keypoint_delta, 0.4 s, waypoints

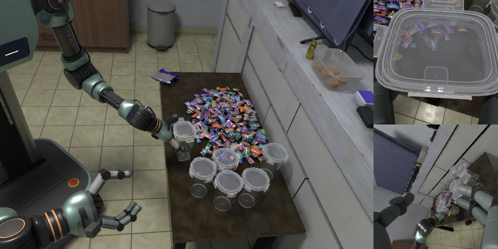R -74 578 376, 80 12 59, 21 86 -46, 66, tips 0 -43 142, 12 41 143, -12 41 143. L 57 864 807, 66 71 24, 34 0 -94, 68, tips 0 46 144, 12 -40 146, -12 -39 147. Camera 1383, 6 69 72, 100 -9 0

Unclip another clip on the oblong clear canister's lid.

R500500500498496502500504498t500500500i500500500m500500500 L505533501495500527497500496t500465493i500526495m500526494
